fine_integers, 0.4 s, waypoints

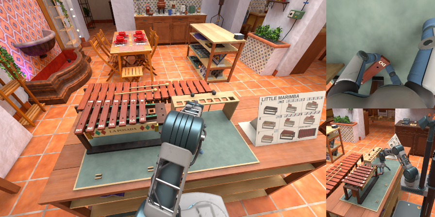R 464 -27 33, 6 6 -100, -67 74 0, 28, tips 0 -13 157, 123 0 138, 0 34 157, -126 0 136. Base. Head -8 43. Camera 22 152 723, 73 -10 -68, -14 -99 0
46386,-2666,3258,-11050,28542,443,2819,0,-1319,15727,12265,0,13844,0,3401,15708,-12631,0,13567,0,0,0,-1382,7488

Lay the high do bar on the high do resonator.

42514,-7383,3221,-11045,28564,455,1350,0,-984,15603,12586,0,13529,0,2669,15490,-12625,0,13573,11,0,-3,-1389,7487
